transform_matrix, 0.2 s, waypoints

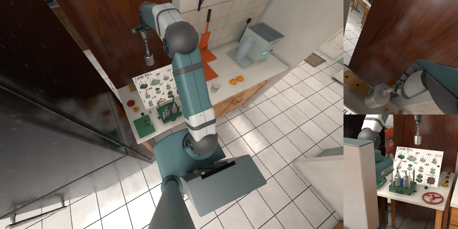R 775 43 455, 5 -3 -100, 100 8 4, 0, tips 18 35 124, 17 55 126, 6 45 63. Base. Camera 0 151 929, 41 -15 -90, -35 -94 0
matrix: -0.082 0.996 0.046 0.775 0.996 0.084 -0.030 0.043 -0.034 0.044 -0.998 0.455; gripper: 0.000; thumb: 0.018 0.035 0.124; index: 0.017 0.055 0.126; middle: 0.006 0.045 0.063
base: 0.000 0.000 0.000

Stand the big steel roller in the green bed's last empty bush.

matrix: -0.079 0.996 0.040 0.748 0.996 0.080 -0.028 0.041 -0.031 0.038 -0.999 0.475; thumb: 0.022 0.065 0.111; index: 0.022 0.028 0.111
